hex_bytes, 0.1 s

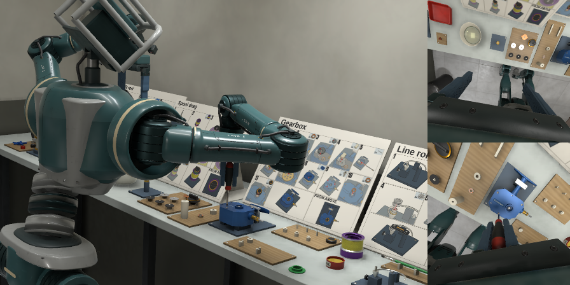R 65 478 1793, 0 100 0, 100 0 -4, 20. L -231 285 2043, 0 100 0, 64 0 -76, 110. Base. Camera 1416, 1 20 98, 100 -5 0

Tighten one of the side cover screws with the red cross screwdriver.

800800800800800800FEF800800800800800800000800800800
